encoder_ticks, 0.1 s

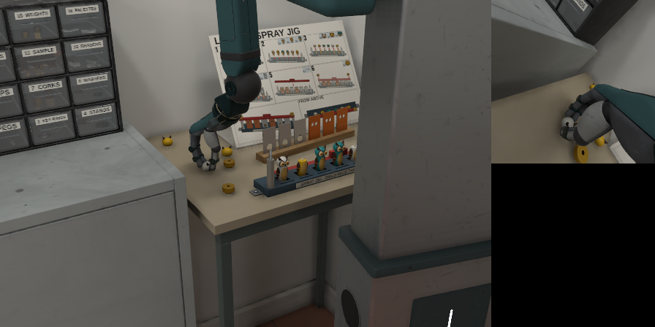R joints -30 90 94 -42 -2, 451 242 21, 1 -2 -100, 85 53 0, 19, tips 15 29 124, 23 62 125, 7 64 125. Torso joints 942. Base. Camera -693 450 551, 88 -23 -42, -27 -96 -2
1706,3077,3123,1571,2024,19,15,29,124,23,62,125,7,64,125,942,0,0,2048

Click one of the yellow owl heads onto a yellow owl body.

1706,3078,3121,1572,2023,4,16,34,123,23,60,125,7,61,124,942,0,0,2048
